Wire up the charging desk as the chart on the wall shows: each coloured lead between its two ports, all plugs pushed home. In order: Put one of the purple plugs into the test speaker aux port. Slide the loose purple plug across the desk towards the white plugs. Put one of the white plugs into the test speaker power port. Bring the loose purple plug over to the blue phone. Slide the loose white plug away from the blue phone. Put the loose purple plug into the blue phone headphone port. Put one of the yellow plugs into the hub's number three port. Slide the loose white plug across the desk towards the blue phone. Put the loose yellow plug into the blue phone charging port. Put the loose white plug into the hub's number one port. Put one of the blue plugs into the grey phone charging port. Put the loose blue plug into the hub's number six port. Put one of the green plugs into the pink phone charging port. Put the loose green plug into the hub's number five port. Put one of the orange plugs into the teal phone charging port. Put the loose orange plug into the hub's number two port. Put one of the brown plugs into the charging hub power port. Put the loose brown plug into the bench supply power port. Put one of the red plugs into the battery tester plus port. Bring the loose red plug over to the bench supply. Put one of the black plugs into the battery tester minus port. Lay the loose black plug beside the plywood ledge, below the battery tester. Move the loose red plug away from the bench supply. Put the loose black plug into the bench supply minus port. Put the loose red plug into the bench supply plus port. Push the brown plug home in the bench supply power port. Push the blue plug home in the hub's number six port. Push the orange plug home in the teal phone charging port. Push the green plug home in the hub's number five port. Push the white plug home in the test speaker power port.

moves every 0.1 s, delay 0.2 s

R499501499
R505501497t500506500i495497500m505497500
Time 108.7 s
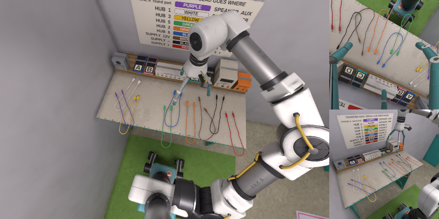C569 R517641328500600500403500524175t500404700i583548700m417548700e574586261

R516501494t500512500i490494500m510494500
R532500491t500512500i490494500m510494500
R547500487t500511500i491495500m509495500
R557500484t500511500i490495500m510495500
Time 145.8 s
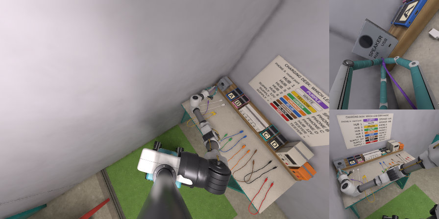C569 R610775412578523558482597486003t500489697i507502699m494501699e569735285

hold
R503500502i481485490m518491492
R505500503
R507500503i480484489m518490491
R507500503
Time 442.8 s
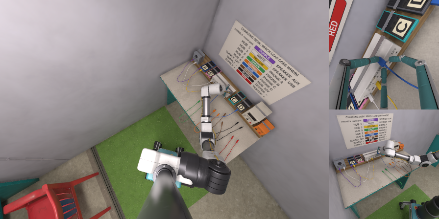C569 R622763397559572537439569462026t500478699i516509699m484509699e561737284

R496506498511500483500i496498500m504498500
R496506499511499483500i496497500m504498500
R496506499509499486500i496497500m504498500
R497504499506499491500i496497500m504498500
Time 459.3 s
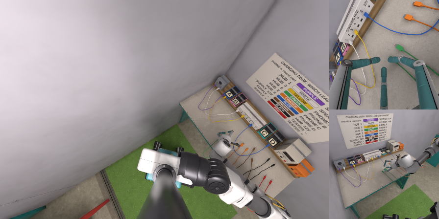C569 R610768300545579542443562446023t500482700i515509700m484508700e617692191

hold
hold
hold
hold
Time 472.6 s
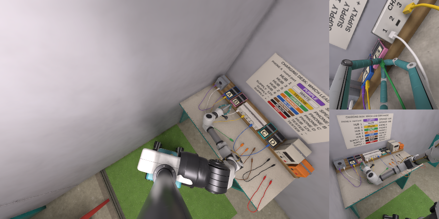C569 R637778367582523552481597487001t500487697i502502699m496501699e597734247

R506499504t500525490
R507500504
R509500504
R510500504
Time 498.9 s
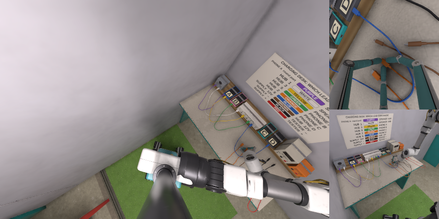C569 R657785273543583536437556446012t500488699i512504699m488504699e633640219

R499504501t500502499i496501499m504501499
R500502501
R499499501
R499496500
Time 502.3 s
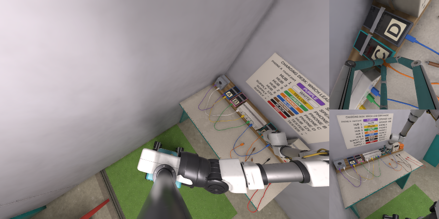C569 R686768301539589525425546453009t500491698i511505699m489505699e630626245

R499500499
hold
hold
hold
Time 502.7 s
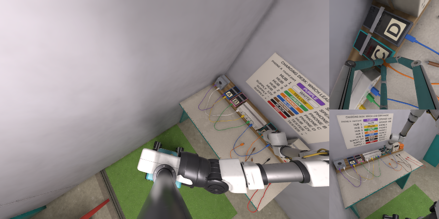C569 R686768301539589525425546453009t500491698i511505699m489505699e630626245

hold
R496504497
R494508496501501499500
R494511495501501498500
R495511496
R496508497t500499500i497500499m503500499
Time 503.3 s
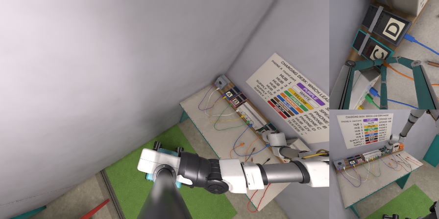C569 R685770300540588525425547454009t500491698i511505699m489505699e630627244

R495505498t500496501i500502500m500502500
R495503498t500493501i503503501m498503501
R494503497m497503501
R495503497t500492500i505505500m495504500
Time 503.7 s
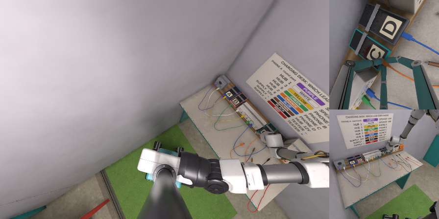C569 R684772299541588525425548454014t500487699i512506699m488506699e631629243

R495503497501500499500t500493500i504503500m496502500
R495505496504500493500t500494500
R496506496508499487500t500499500
R495507496511499482500t500502500e508536462
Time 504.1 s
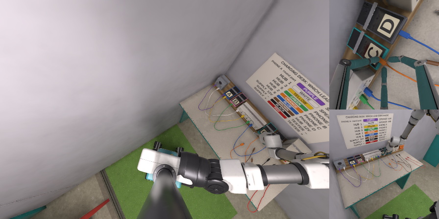C569 R683773298542587526426550455028t500478699i517510700m484509699e632630241

R496507497512498481500t500503500
R496505499509499486500t500503500
R497503500505499492500t500503500
hold
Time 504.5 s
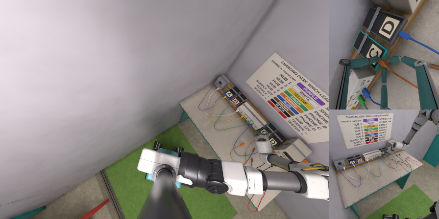C569 R683774298557573536438568461027t500479700i517510700m483509699e634641230

Rt500503500
hold
hold
R498502500503500495500t500501499i496497500m504498500
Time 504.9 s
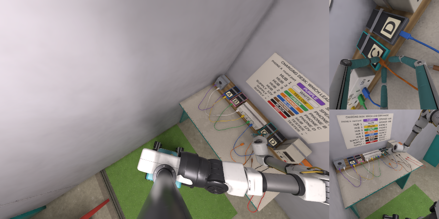C569 R683774298559571538440570462026t500480700i517510700m483509699e634643229

R497504500507500490500
R497506499509500486500i495497500m504498500
R497506499510500484500t500501500i495498500m504498500
R498506499510500484500t500500501i495498500m504498500
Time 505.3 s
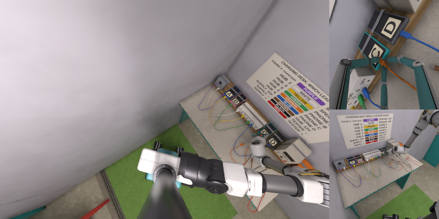C569 R683775299565564541446577466020t500480699i513507700m487507699e634650225

R497506500510500484500t500500501i495497500m504498500
R498504499508500489500t500501500i496497500m504498500
Rt500501499i496497500m504497500
R499500500t500501499i495497500m504497500
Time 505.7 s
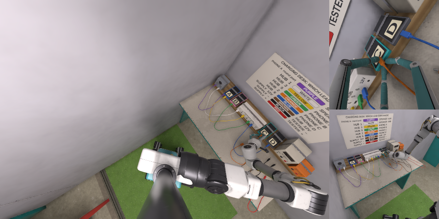C569 R683775299574548547460588474013t500479700i507504700m492505699e633666216

Rm504497500
R499499500t500503499i496498498m503499499
R498498500500500499500t500508498i491495495m509496496
R491498495503500495500t500508498
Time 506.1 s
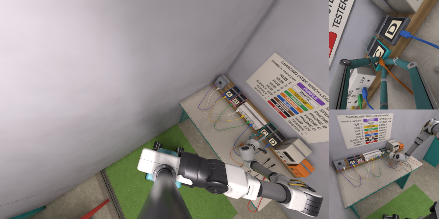C569 R683775299575546548461589476008t500480699i505502700m494502700e632668215

R482500489505500491500i491495496
R477505486507500489500t500506498i490495496m509496496
R478507487507500490500t500507498i489495496m511495496
R485507491505500493500t500508498i487494495m512494495
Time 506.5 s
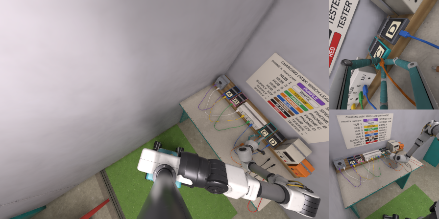C569 R679775297578538550468593480004t500483699i504501699m495502699e631673212

Rt500509497i486493494m513493494
R497502499501500498500t500510497i485492493m515493493
Rt500511496i483491492m516492492
Rt500512496m517491492
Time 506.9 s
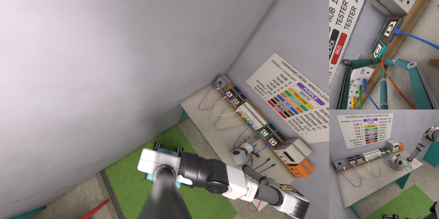C569 R676776295580531551474595484003t500484698i504501699m495501699e628680209

hold
hold
hold
hold
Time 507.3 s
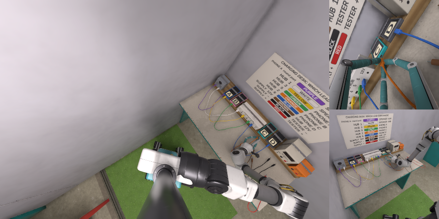C569 R676776295580531551474595484003t500485698i504501699m496501699e628680208

R503504501502500497500t500517494i476487487m524487488
R507507503503500494500t500518493i474486486m525487487
R509509504504500494500t500519493i473485486m526486486
R508506505503500495500t500520493i472485485m527485485
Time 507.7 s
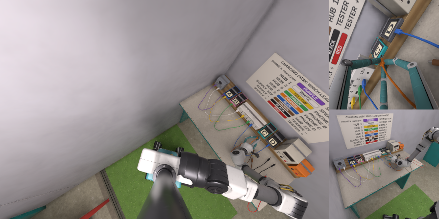C569 R677777295581528552476596485002t500485698i503501699m496501699e627684207

R505503504t500521493i471484484m529485485
Rt500522492i470483483m530484484
Rt500523491i469482482m531483482
Ri468482481m532482482
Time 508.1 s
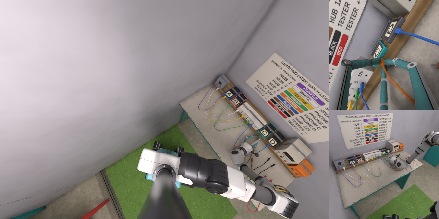C569 R680778297582523552481597488001t500486698i503501699m496501699e625689207

Rt500524490i466481480m533482480
Rt500525490i465480479m534481480
Rt500526489i465480478m535481479
R501501501501499500500
R502501501
R502501502
R502501501501500500500
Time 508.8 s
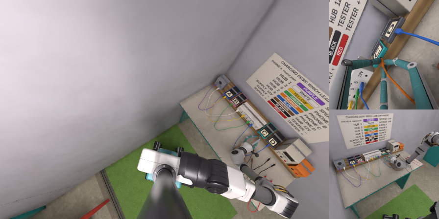C569 R680778297582523553481597488001t500487697i503502699m496502699e625689207

R502501501
R503501502
R504500503
R505500504t500525490
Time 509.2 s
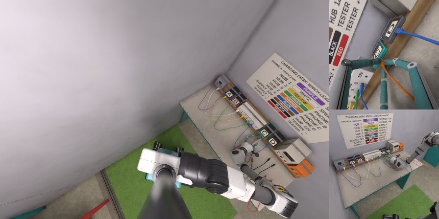C569 R681778297582522553481598489001t500487697i503502699m496502699e625690207

R506499504
R507499505
R508499505
R509500506
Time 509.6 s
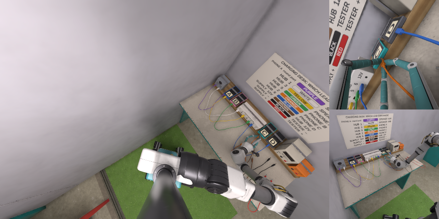C569 R682778298582522553480597489001t500488697i503502699m496502699e625690207

R509500506
R509500506
hold
hold
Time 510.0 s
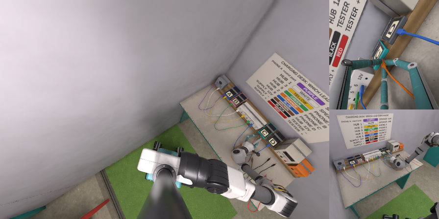C569 R684778299582522553481598489001t500489696i502503699m496503699e626690208

hold
R503500503t500520493i469480481m531481481
R500500501t500510498i486490491m515490491
R498501499t500498503i505501499m496502499
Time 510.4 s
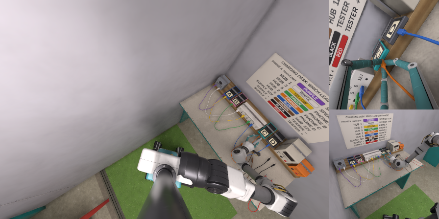C569 R685778299582522553481597489001t500489696i502503699m496503699e627690208

R494501497t500494504i512505501m489506501
R487501492
R479498487499500501500t500497501i509504501
R475491485496500505500i503502500m498501500
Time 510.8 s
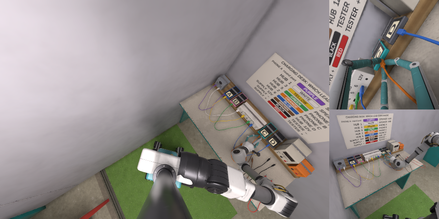C569 R683778298582522553481598489015t500483700i510506699m489507699e625690207

R476483486493500510500
R480475489490500514500t500501499
R482469492488500515500t500498499i502501500m497501500
R477467490487499516500
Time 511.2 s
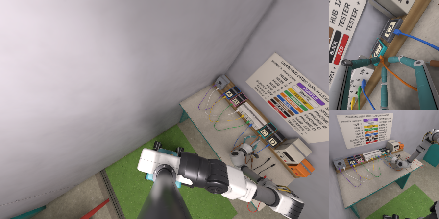C569 R675775293580530552474595485023t500482700i515509699m485509699e630675210

R470467486487498517500t500498500
R463472479487497517500
R458478475487496518500
R455486472486496518500e483433541
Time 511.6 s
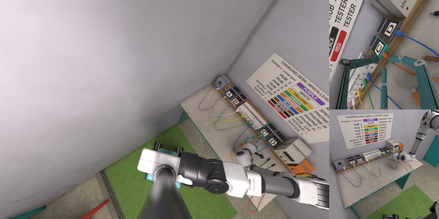C569 R666766289571552548457586471027t500480699i517510699m482510699e634641232

R454492472486496518500e482444533
R454498472486496518500e482456526
R455503474487496518500
R462506478489496515500
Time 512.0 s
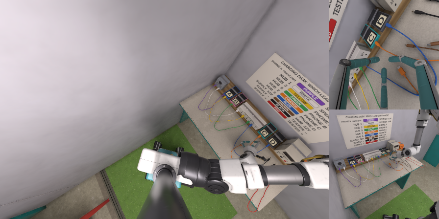C569 R651763280556572542443570456027t500480699i517510699m482510699e629623244

R470507484491497512500
R482506490
R490503496497499504500
R496502498
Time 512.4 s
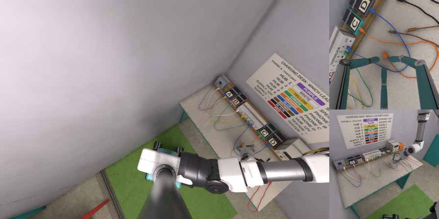C569 R639765273542584534435554446027t500480699i517510699m482510699e626617248

hold
hold
hold
R504507506500506500500
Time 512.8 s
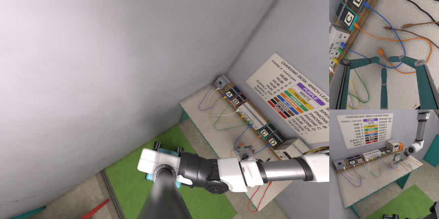C569 R637766272539586533434551445027t500480699i517510699m482510699e626616248

R510513513500512500500
R516520519501517500500
R519524522501519500500e507523513
R521529523500518500500e508527514
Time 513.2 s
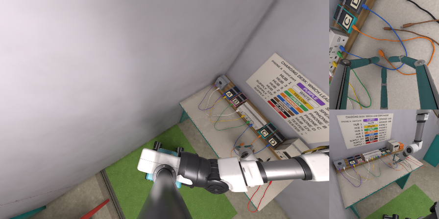C569 R641769275542586529429551452027t500480699i517510699m482510699e627619249

R521531523500514499500e509530512
R517532518500509499500e509532506
R511529511
R504522504
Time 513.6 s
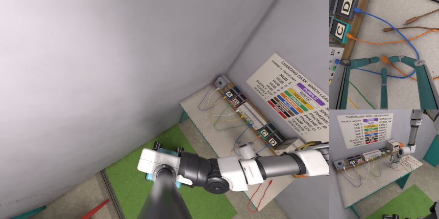C569 R648779282547586521422551465027t500480699i517510699m482510699e630630253

R501514501t500502500i498499500m502499500
R499508500t500504500i496498500m504498500
R499505500t500504500m504498500
R499505500t500504500i496499500m504499500
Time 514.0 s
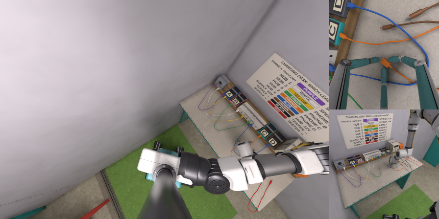C569 R649784283548585520421552466022t500482699i516508699m484508699e632636253

Rt500504501i496500501m504500501
Rt500501500i498501500m502501500
Rt500502499i495501499m504500499
R500502499
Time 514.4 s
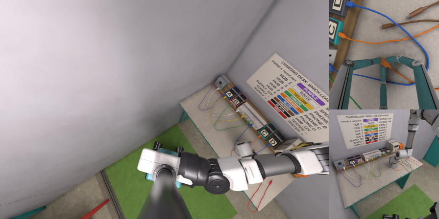C569 R650785283548585521422552466015t500486699i513504699m487505699e633636253

R500500499t500501499m504501499
R499496499
R499492499
R499485499i496500499
R499482499
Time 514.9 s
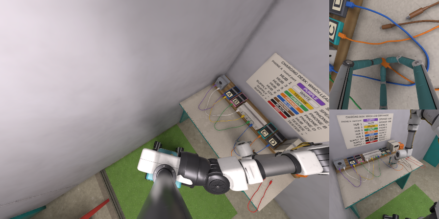C569 R650784283548586520421552466014t500488698i513506699m487505698e632635253

R498485500500500500500
R498492500
hold
hold
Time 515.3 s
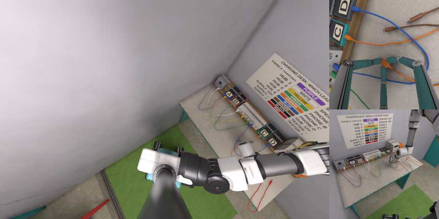C569 R650779283547586520421552466014t500488698i513506699m487506698e630630253

hold
hold
R498489500
R499477500
R501461505500498501500e483455502
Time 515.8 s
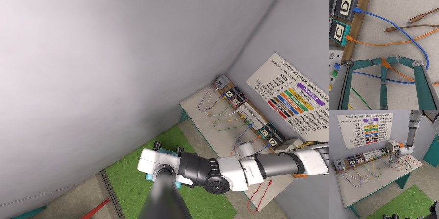C569 R649779283547586520421552466014t500488698i513506699m487506698e630629254

R505452511499497502500
R514456525499496502500
R522466538498495503500
R528477549498495503500
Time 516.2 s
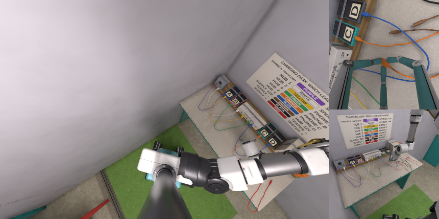C569 R650767286546586521421550464014t500488698i513506699m487506698e623614255

R531483554498495503500
R532486556499495503500
R534488554499494503500
R538492548499494503500
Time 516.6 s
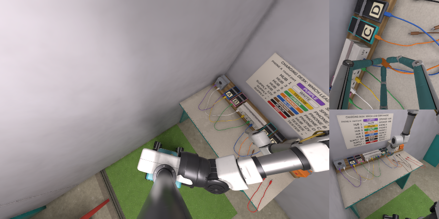C569 R660759301542588522422547459014t500487698i513506699m487506698e618608262

R539497539499495502500
R529500525
R515500512
R504499503500499500500
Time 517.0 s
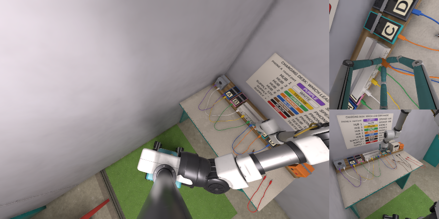C569 R672757317537590523423543453014t500487698i513506699m487506698e619612267

hold
hold
hold
R497505498499501503500
